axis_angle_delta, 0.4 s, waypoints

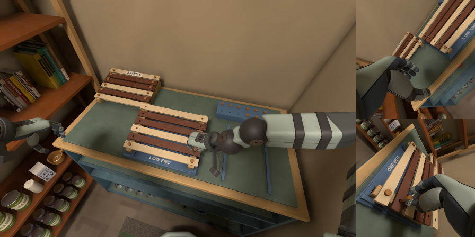R 451 -67 128, 23 -7 -97, 51 86 6, 6, tips 12 29 105, 20 49 106, 5 48 105, -8 36 47. L 396 379 257, 1 -1 -100, -94 34 -1, 45, tips 13 -11 104, 18 -68 105, 3 -68 106, -11 -68 102. Base. Head 0 49. Camera 132 1 671, 66 0 -75, 0 -100 0

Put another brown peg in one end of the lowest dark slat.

right position: 0.0 0.0 -0.3; rotation: 0.61 -0.74 0.28 1.8; gripper: 0.0; thumb: 0.2 1.5 -0.5; index: -0.2 -1.1 -0.4; middle: 0.0 -0.4 -0.2; ring: 0.0 0.0 0.0
left position: 0.0 0.0 0.0; gripper: 4.5; thumb: 0.0 0.0 0.0; index: 0.0 0.0 0.0; middle: 0.0 0.0 0.0; ring: 0.0 0.0 0.0
base: 0.0 0.0 0.0
head: -0.1 -0.1
